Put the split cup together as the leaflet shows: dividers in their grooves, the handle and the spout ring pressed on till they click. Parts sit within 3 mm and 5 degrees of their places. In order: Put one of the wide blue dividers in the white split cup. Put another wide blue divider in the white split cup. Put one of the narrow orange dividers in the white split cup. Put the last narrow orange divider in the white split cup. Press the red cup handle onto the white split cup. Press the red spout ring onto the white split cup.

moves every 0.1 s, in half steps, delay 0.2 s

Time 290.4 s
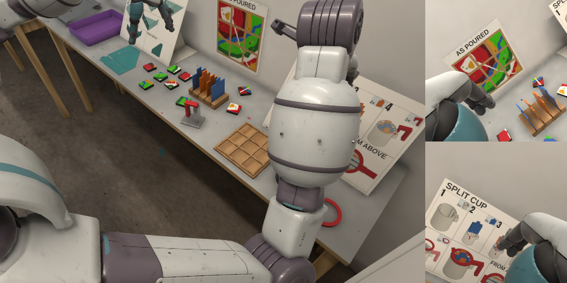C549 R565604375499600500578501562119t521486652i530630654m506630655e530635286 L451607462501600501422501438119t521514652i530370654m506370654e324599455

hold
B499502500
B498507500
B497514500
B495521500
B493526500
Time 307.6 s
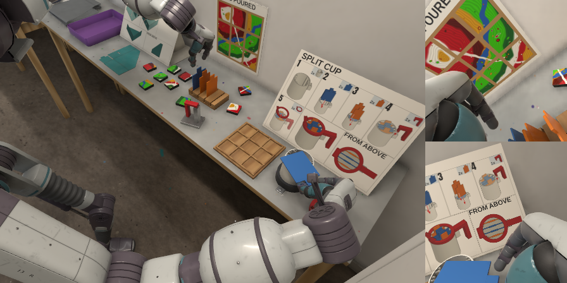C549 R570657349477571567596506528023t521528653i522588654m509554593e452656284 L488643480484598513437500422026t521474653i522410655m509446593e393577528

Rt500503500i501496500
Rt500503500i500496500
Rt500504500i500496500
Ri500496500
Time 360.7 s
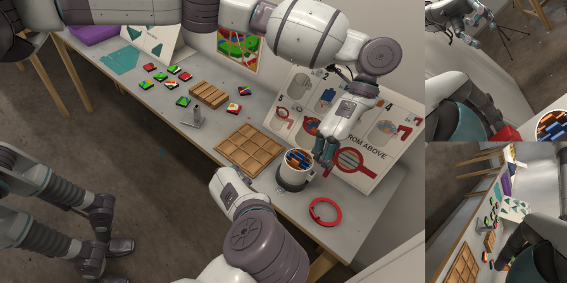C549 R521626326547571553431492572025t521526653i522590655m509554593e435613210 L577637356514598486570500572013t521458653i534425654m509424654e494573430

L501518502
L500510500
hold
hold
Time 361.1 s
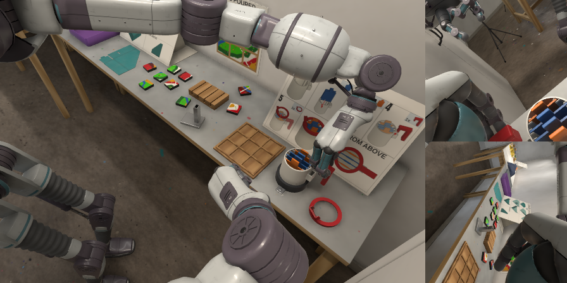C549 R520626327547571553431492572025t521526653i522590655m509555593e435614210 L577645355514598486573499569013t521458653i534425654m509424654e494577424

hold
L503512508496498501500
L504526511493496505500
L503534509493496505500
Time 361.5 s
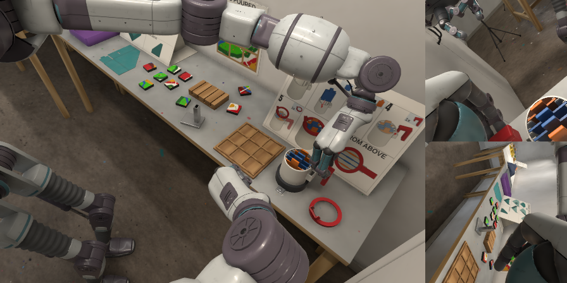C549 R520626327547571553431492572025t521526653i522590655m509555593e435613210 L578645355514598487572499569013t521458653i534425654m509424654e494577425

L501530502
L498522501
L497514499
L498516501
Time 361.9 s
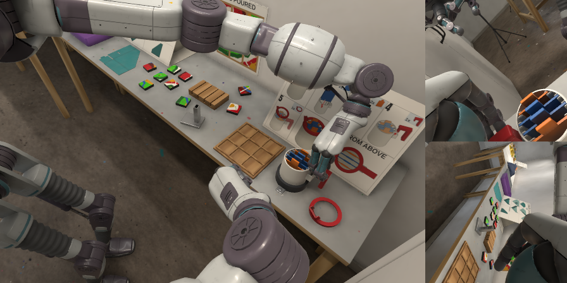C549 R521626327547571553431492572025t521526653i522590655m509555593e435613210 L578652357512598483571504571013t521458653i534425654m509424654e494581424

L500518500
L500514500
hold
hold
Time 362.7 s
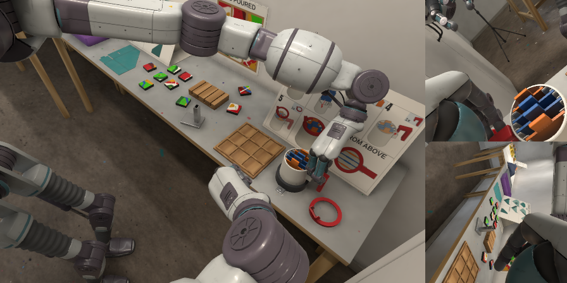C549 R520626327547571553431492572025t521526653i522590655m509555593e435613210 L578655357512598483571503571013t521459653i534425654m509425654e493584423

L501518502
L499524503
L498524501
L499524503
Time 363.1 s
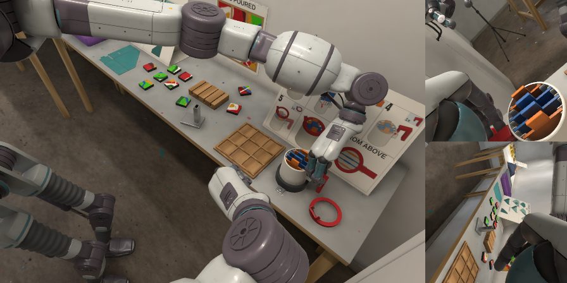C549 R520626327547571553431492572025t521526653i522590655m509555593e435613210 L578658357512598483571503571013t521459653i534425654m509425654e493585422

L497530503
L498530505t505464485m499517493
hold
hold
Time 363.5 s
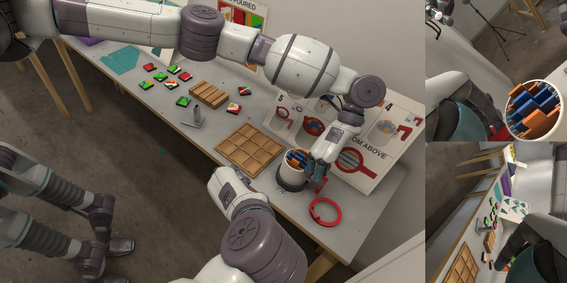C549 R520625327547571553431492572025t521526653i522590655m509555593e435613210 L578659356513598483571503571013t520459653i533426654m509425654e493586420

hold
L499514504e504496499
L501502504
L501492504
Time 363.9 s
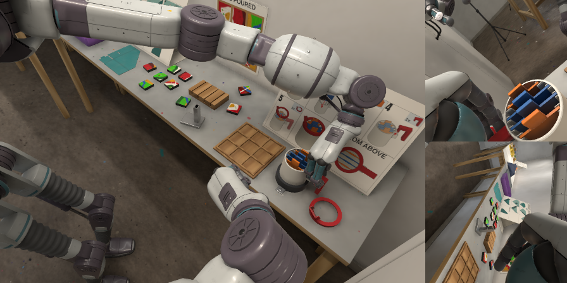C549 R520626327547571553431492572025t521526653i522590655m509555593e435614210 L578659356513598483570503571013t520459653i533425654m509425654e493586421

L499486504
L499486503
hold
hold
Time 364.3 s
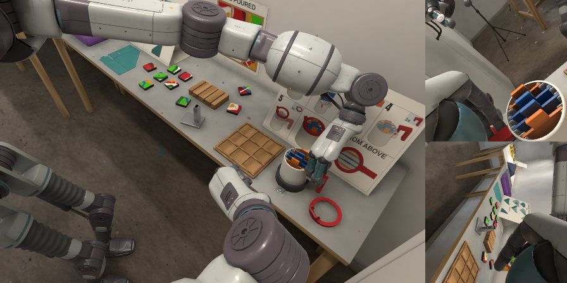C549 R521626327547571553431492572025t521526653i522590655m509555593e435614210 L578657357512598483571503571014t522459653i534425654m509425654e493584422

hold
hold
hold
L500506500t502479493i498510497m499509496
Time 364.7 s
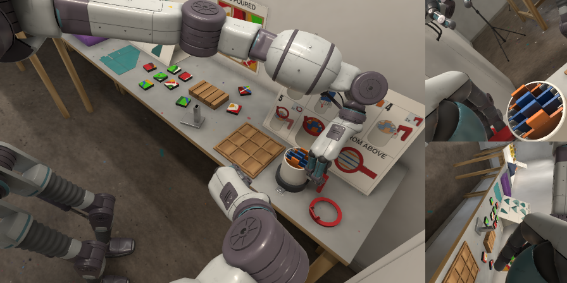C549 R520626327547571553431492572025t521526653i522590655m509555593e435613210 L578657357512598483571503571014t522459653i534425654m509425654e493584423

L500512500t500498500i500501500m500501500
L499510498t500501500i500499500m500499500
hold
Lt500500499i500499499m500499499
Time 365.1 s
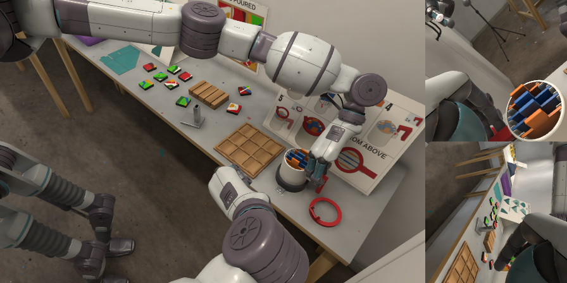C549 R520626327547571553431492572025t521526653i522590655m509555593e435613210 L578658357512598483571503570016t521460653i534424655m509424655e493585421

hold
Lt500504500i500496500m500496500
Lt500508500i500491500m500492500
Lt500512500i500489500m500489500
Li500491500
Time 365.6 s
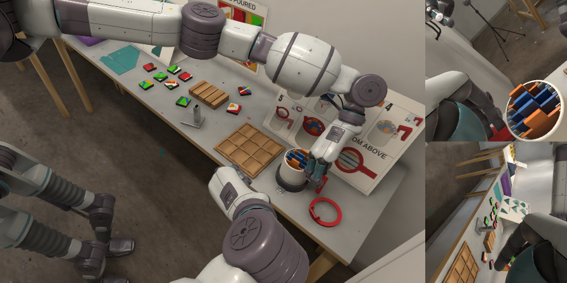C549 R520626327547571553431492572025t521526653i522590655m509555593e435613210 L578658357512598483571503571020t521462653i534422654m509422654e493585421

Lt500505500i500496500
hold
L500488500
L500464500
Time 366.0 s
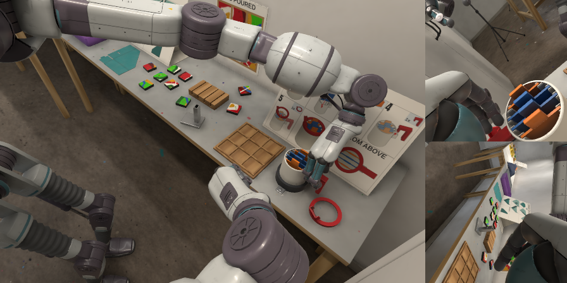C549 R520626327547571553431492572025t521526653i522590655m509555593e435613210 L578658357512598483571503571042t521473653i534411654m510411654e493585421

L500448500
L500450500
L498466501
L500484500
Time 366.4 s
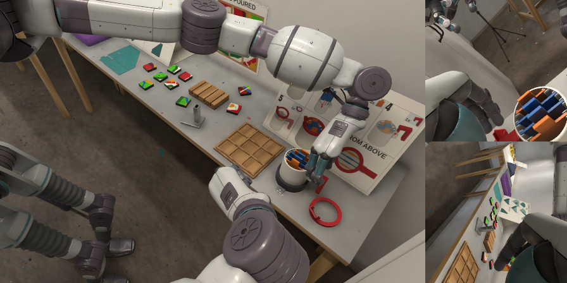C549 R520626327547571553431492572025t521526653i522590655m509555593e435613210 L578652357512598483571503571042t521473653i534411654m510411654e494582424

hold
hold
hold
Lt500501500i499498501m499501500
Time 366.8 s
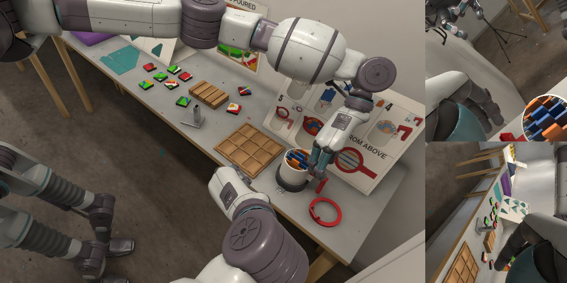C549 R520626327547571553431492572025t521526653i522590655m509555593e435613210 L578647357512598483571503571042t521473653i534411654m510411654e494580425

Lt500509502i498488503m498510496
Lt500524502i495474502m498530472
Lt500532500i493467499m499531454
Lt500531497i491474496m501521452
Li492484496m501507470
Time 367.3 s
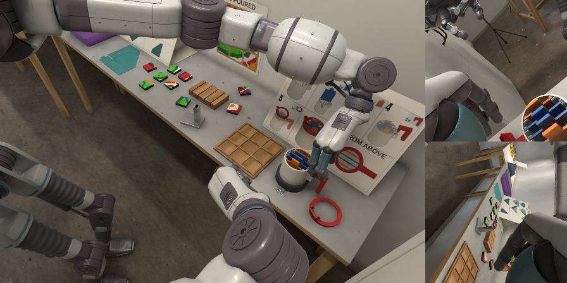C549 R520626327547571553431492572025t521526653i522590655m509555593e435613210 L578647357512598483571503571051t521482655i532399657m507424647e494580425

Lm501503487
Lm500502492
Lm500500494
hold
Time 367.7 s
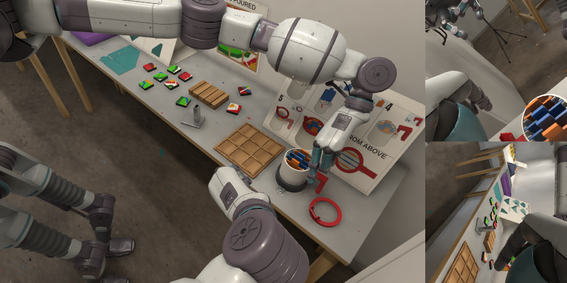C549 R520626327547571553431492572025t521526653i522590655m509555593e435613210 L578647357512598483571503571084t521513652i522371653m508445599e494580425

L497498486503490501500t500493501i500510502
L494492460503470501500t500489501i500514502e496488536
L492488441502454499500t500487501i500515501e492484556
L488486436502442499500t500488500i500512500e489484564
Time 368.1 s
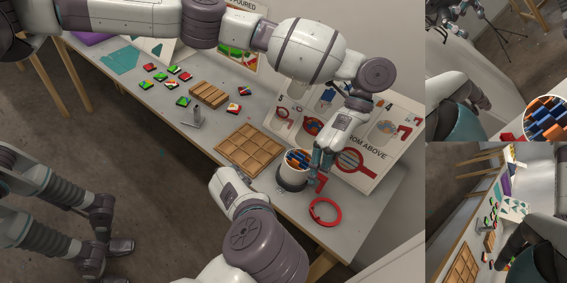C549 R520626327547571553431492572025t521526653i522590655m509555593e435613210 L578647356512598484569503573083t521512652i521372653m508445593e494580426

L487500439500436500500t500489500i500510500e489488557
L491520446500436500500t500489500i500510500e489488546
L493542458500436500500t500489500i500511500e492488537
L495556470499436498500t500489500i500510500e495484527
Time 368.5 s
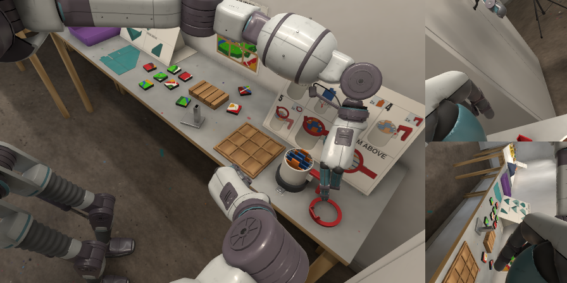C549 R520625327547571553431492572025t521526653i522590655m509555593e435613210 L576646343517598493535500594058t521496653i521390654m508445593e492576436

L498556482499438498500t500491500i500505500e497470516
L498558488499440498500t500497500i500504500e503462497
L497556492497456499500t500498500i500502500e505472490
L499542496497478499500t500498500i500504500
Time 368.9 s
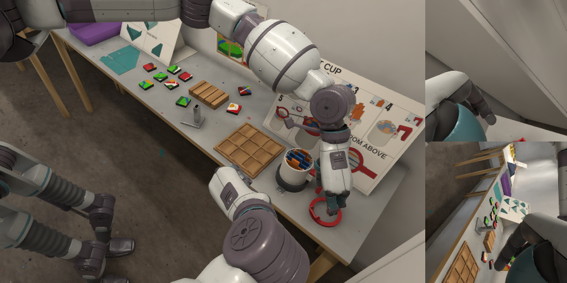C549 R521626327547571553431492572025t521526653i522590655m509555593e435613210 L575656337517598503488499599039t521483653i521402655m508445593e492571440

L500530500t501488499i502513499m500500497
L502516499t500499500i499500500m501500500
Lt500501500i499497500m500500501
Lm500500502
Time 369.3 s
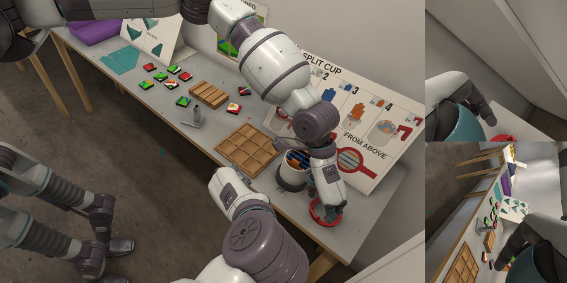C549 R520626327547571553431492572025t521526653i522590655m509554593e435613210 L574665336516599506468500595033t521479653i522407654m508446592e493569438

Li500497500
hold
L500502500
hold
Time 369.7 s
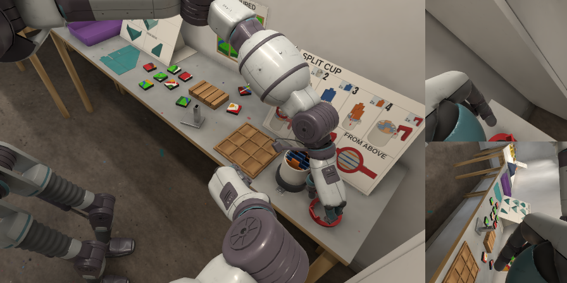C549 R520626327547571553431492572025t521526653i522590655m509555593e435613210 L575666336516599506468500595035t521480653i521404654m508446593e493569438

L498504501t500497500i500502500
L496522501500502500500t500494500i500505500
L495540504500504500500
L497544503500504500500t500496500i500505500
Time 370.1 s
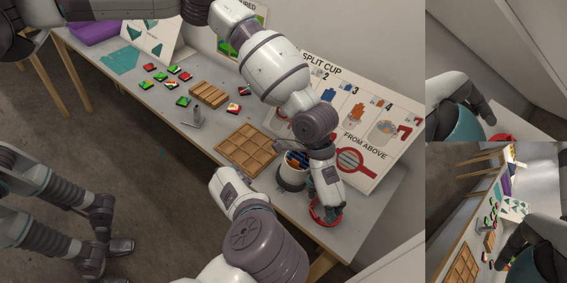C549 R520626327547571553431492572025t521526653i522590655m509555593e435613210 L574667336516598506468500595035t521480653i522404655m508446593e492569438

L501530502t500496500i500505500e500518494
L500516500i501505500
Lt500496500i501505500
Lt500496500i501505500
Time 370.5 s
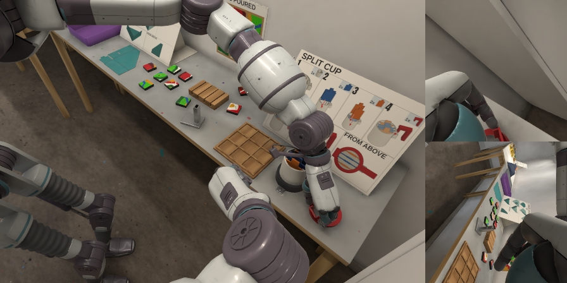C549 R521626327547571553431492572025t521526653i522590655m509555593e435613210 L574674336516599505470500595026t521474653i522410655m508446593e492576438

L500500500t500496500i500504500
Lt500496500i500504500
Lt500500499i500501500
Lt500495499i500505499m500500498
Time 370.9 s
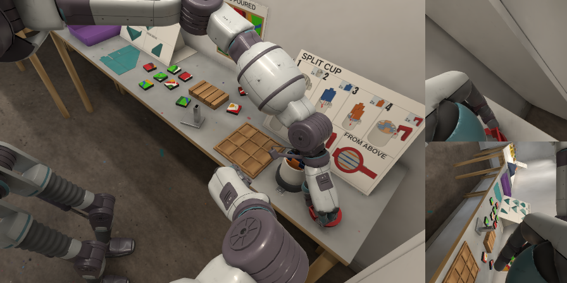C549 R520626327547571553431492572025t521526653i522590655m509555593e435613210 L574675336517598505470500595019t522470653i523415655m508446593e492576437

Lt500490498i501510498m500501496
Lt501486497i502513497
Lm500500496
L499496498t501486497i502514497m500500496
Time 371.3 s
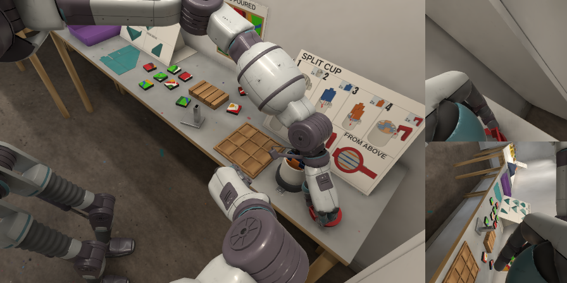C549 R520626327547571553431492572025t521526653i522590655m509555593e435613210 L574675336517598505470500595017t521468653i523417655m508446590e492576437

L503480490m500500496
L505458483500502500500m500500496
L504432482500514500500m500500496e504478499
L502414487501526502500e501484504
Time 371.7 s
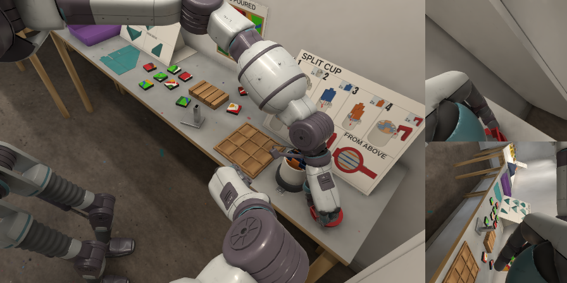C549 R520626327547571553431492572025t521526653i522590655m509555593e435613210 L574672335517598505470500595016t521468653i523417655m509446586e492575437

L502402493501536502500m500500496e499492504
L501398502499544503500e499494503
L493404522499550503500e497492510
L484416544501550502500m500498498e495490521
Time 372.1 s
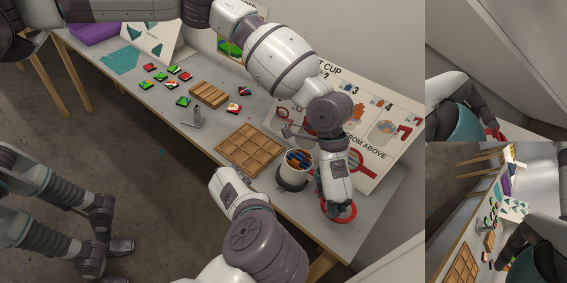C549 R520626327547571553431492572025t521526653i522590655m509555593e435614210 L575653332518598502491500600016t521468653i523417655m509446581e493571438

L476438568501550502500e489494536
L468464588501548504500e487502545
L463488598501548504500e485508548
L463498598501550504500e485508541
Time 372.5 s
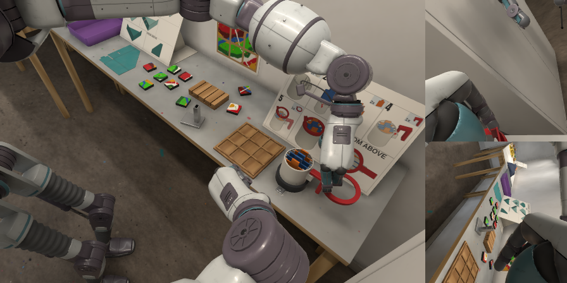C549 R520626327547571553431492572025t521526653i522590655m509555593e435613210 L571637343517598496528499596017t521468653i523417655m509444579e491569443

L466502593501548504500e485506535
L467504586501542504500e486506533
L470506575501530504500e486504533
L474508563501520504500e487502530
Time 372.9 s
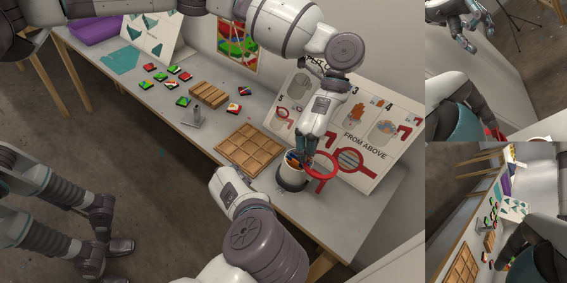C549 R520626327547571553431492572025t521526653i522590655m509555593e435613210 L563636363515598490559499581017t521468653i523417655m509444579e488571453

L483510547503510503500
L487514530
L493510515
L498504507
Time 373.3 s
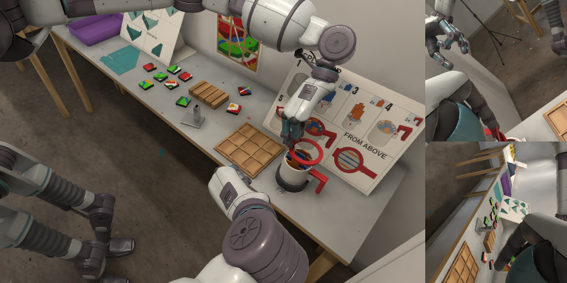C549 R520626327547571553431492572025t521526653i522590655m509555593e435613210 L558638375513599489569499573017t521468653i523417655m509444579e485571460

L499502503
hold
L500500500
hold
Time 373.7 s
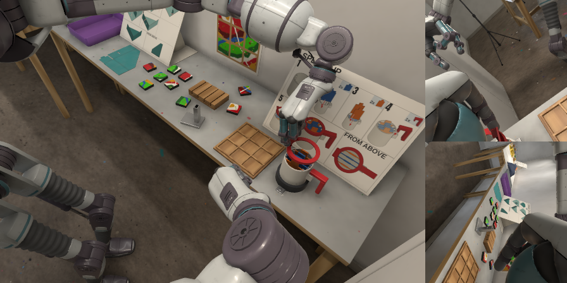C549 R520626327547571553431492572025t521526653i522590655m509555593e435613210 L558639376512599490569499573017t521468653i523417655m509444579e484572462

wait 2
L496524506494500496500
L491548510487498492500
L491552512486498490500e476536539
L495534508490498489500e481522530
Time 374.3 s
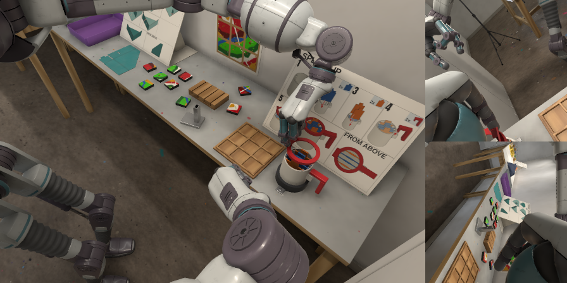C549 R520626327547571553431492572025t521526653i522590655m509555593e435613210 L558640376513598489569499573017t521468653i523417655m509444579e483573463

L496522501494500494500e487514517
L497516499
L504508494501500502500
L508502493503500503500
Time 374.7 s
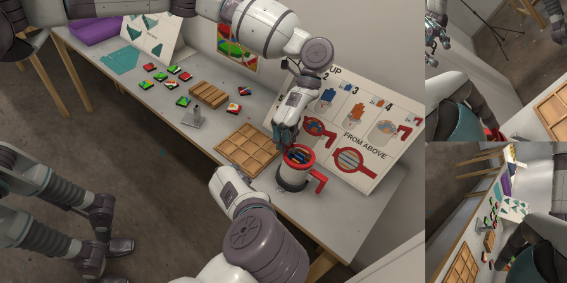C549 R520626327547571553431492572025t521526653i522590655m509555593e435614210 L556649378519596481568501573017t521468653i523417655m509444579e479579469

L508502493506500506500
L505502496507500508500
L503500497507500508500
L501500497508500505500
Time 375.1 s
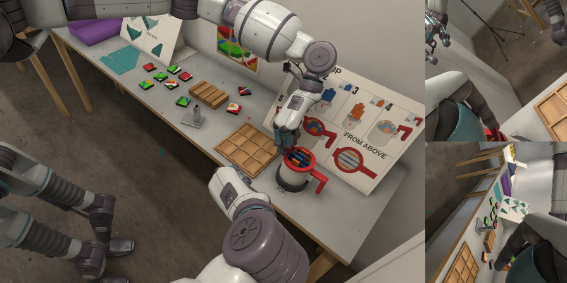C549 R520626327547571553431492572025t521526653i522590655m509555593e435614210 L557650377517597483568501573017t521468653i523417655m509444579e481579466

hold
L502500499
hold
hold
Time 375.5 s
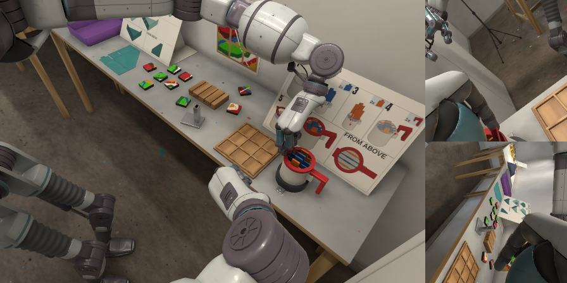C549 R520626327547571553431492572025t521526653i522590655m509555593e435614210 L558650376513598488568500573017t521468653i523417655m509444579e483578462

hold
L500500500501500502500t501492499i501508498
L500498500t500499500i500501500
Lt500501500i500499500
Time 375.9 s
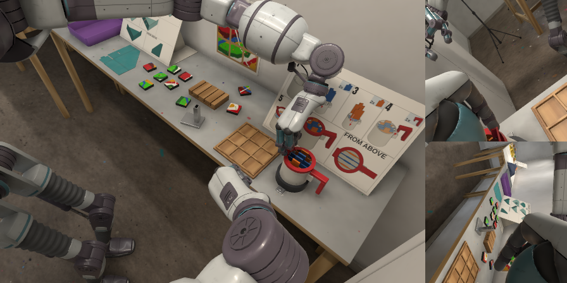C549 R520626327547571553431492572025t521526653i522590655m509555593e435614210 L558650376513598488568500573017t521468653i523417655m509444579e483578462

L500498500
L500498500t500501500i500499500
hold
L506500494t500504500i499496500
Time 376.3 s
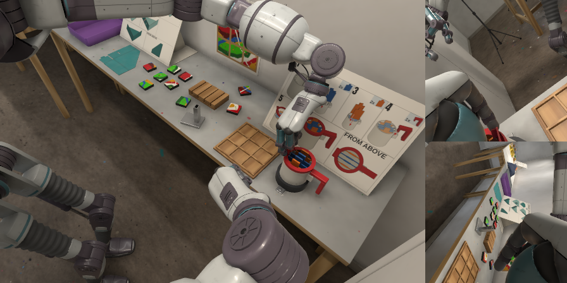C549 R520626327547571553431492572025t521526653i522590655m509555593e435614210 L558650377512599488568501573020t521470653i523415655m509444579e483578462

L514500484t500508500i499491500m500501506
L523500477t500510500i499489500m500500507
L528500473t500511500i499489500m500500507e517496460
L527504473t501511500i500490500m500500507e517496458
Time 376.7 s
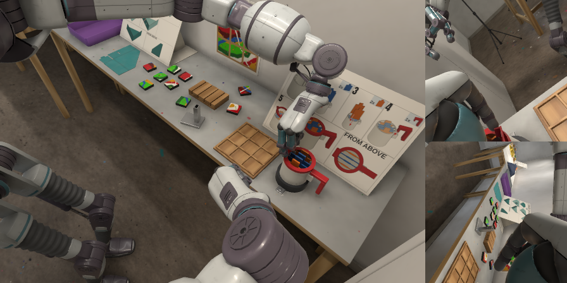C549 R520626327547571553431492572025t521526653i522590655m509555593e435614210 L559650375512599488568501573025t521473653i522411655m509444580e484579460

L522506479m500501506
L513510489t500504500m500501506
L503514497
L501518502
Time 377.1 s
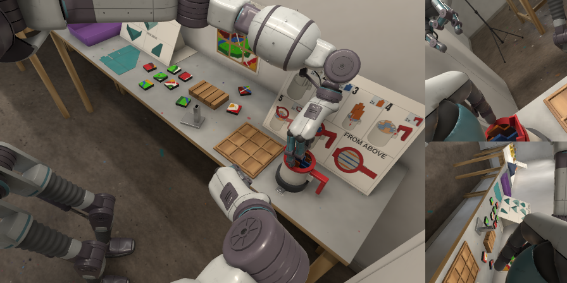C549 R520626327547571553431492572025t521526653i522590655m509555593e435613210 L565650370512599488568501573044t521486653i521398655m509445589e488578451

L501520502
L500528500i500500499
L500536500500500500500t501501500
L503536501
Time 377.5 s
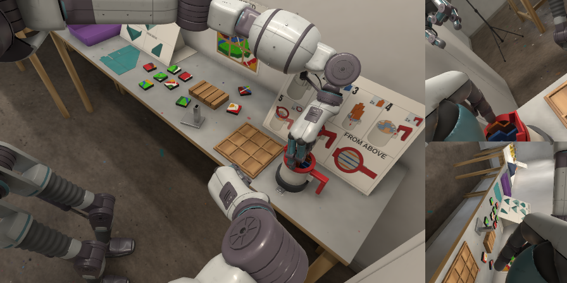C549 R520625327547571553431492572025t521526653i522590655m509555593e435613210 L565652369512599488568501574045t520487653i521397655m509446593e488580449

L503534501t502500501
Lt503500501i501499501
hold
L503532501t503501500i501498501
L503522501t503505501i501494501
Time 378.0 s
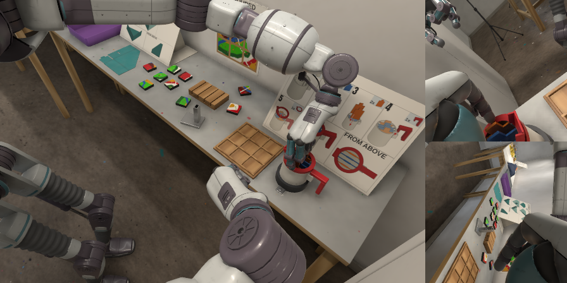C549 R520626327547571553431492572025t521526653i522590655m509555593e435613210 L565653369513598488568500574046t520488653i521397654m509446593e488581450

L503510501t504510501i502489501
L503500501t504515500i502483500e502492499
L503492501t504520499i502480499
Lt503516498i500492499
L500496500t500506499i499500500
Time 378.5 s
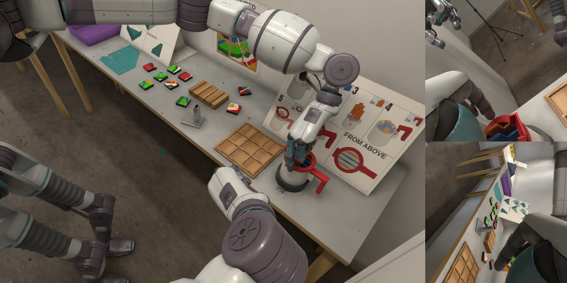C549 R520626327547571553431492572025t521526653i522590655m509555593e435614210 L565652369513598488568500573057t522494654i522387655m509446593e488580450

L498504501t497497500i498504500
L500512500t497494501i499503500
L500520500
L500522500
